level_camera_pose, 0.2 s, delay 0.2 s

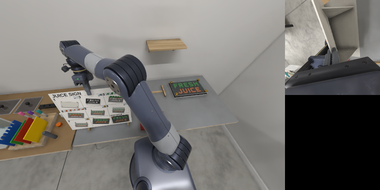R -301 419 343, 5 94 -33, -14 34 93, 3. Base. Head -8 52. Camera 749, 0 79 61, 100 0 0
R425605336505594467486534593003 B500500500 E500500

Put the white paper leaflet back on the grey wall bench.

R426604336505594466486534593000
